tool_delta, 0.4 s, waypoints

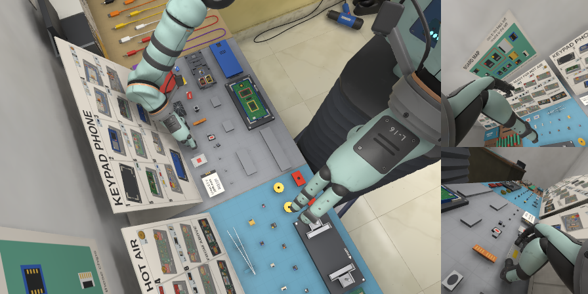R -91 794 320, 28 95 13, 42 0 -91, 20, tips 13 16 91, 14 61 92, 5 36 58. L 119 336 83, 0 100 0, 71 0 70, 81, tips 13 10 103, 18 -89 104, 3 -90 105. Base. Camera 799, -1 94 34, 100 1 0

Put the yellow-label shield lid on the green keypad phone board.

R507500486500500500496t500502500i501495499m500501499 L500500500 B500500500
